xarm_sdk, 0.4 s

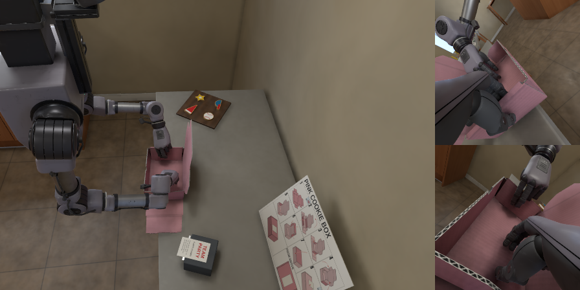R 330 -32 19, 9 -1 -100, 30 95 2, 40, tips 16 20 125, 23 76 126, 5 75 125, -11 40 66, -27 38 59. L 339 151 44, 25 -1 -97, 14 99 2, 15, tips 15 -35 123, 22 -65 125, 5 -65 125, -12 -42 58, -28 -39 53. Base. Camera 266 -819 1252, 22 61 -76, 97 -24 8
right.set_servo_cartesian([330.3, -31.9, 18.7, 178.8, 4.9, 162.7])
right.set_gripper_position(357)
right.move_thumb(15.7, 20.1, 124.8)
right.move_index(23.1, 75.6, 125.6)
right.move_middle(5.0, 75.3, 125.3)
right.move_ring(-11.3, 39.9, 65.8)
right.move_little(-27.1, 37.7, 59.3)
left.set_servo_cartesian([339.1, 150.5, 44.4, 178.7, 14.3, 171.3])
left.set_gripper_position(130)
left.move_thumb(15.2, -35.3, 122.8)
left.move_index(22.1, -65.2, 125.3)
left.move_middle(5.0, -64.6, 125.3)
left.move_ring(-11.7, -42.1, 57.9)
left.move_little(-27.6, -39.5, 52.9)
base.move(0.0, 0.0, 0.0)

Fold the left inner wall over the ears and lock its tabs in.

right.set_servo_cartesian([325.7, -33.4, 5.4, 177.9, 4.8, 163.0])
right.set_gripper_position(447)
right.move_thumb(15.4, 10.0, 124.8)
right.move_index(22.9, 74.9, 125.0)
right.move_middle(5.0, 74.9, 125.2)
right.move_ring(-11.4, 39.9, 65.2)
right.move_little(-27.1, 37.7, 59.4)
left.set_servo_cartesian([338.0, 149.0, 38.2, 167.9, 15.9, 168.4])
left.set_gripper_position(0)
left.move_thumb(20.3, -67.3, 107.0)
left.move_index(21.1, -47.6, 119.3)
left.move_middle(5.0, -46.1, 116.8)
left.move_ring(-11.6, -42.1, 57.3)
left.move_little(-27.6, -39.5, 51.8)
base.move(0.1, 0.2, 0.0)
